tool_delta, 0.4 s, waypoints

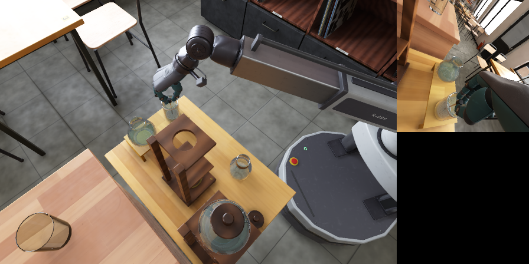R -106 631 466, 1 100 5, -98 2 -19, 9, tips 15 35 122, 24 60 122, 6 59 123, -8 30 72, -17 32 64. Base. Camera 789, -2 88 47, 100 2 0

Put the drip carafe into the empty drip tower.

R506492467500504500522t500488500i500514501m500512500r499500503l500500502 B500500500
